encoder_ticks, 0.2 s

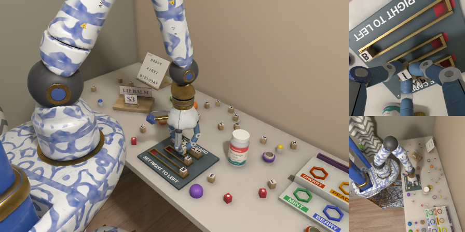R joints 43 27 -1 139 2 14 -53, 279 -205 792, 0 0 -100, 99 14 0, 14, tips 0 -16 146, 11 6 144, -14 8 147. Torso joints 506. Base. Camera -340 -463 1361, 75 34 -56, 42 -91 0
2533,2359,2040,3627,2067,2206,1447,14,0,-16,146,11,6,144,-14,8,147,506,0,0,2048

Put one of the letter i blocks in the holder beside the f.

2533,2364,2041,3626,2066,2203,1446,0,0,-11,144,10,6,144,-10,2,144,506,0,0,2048
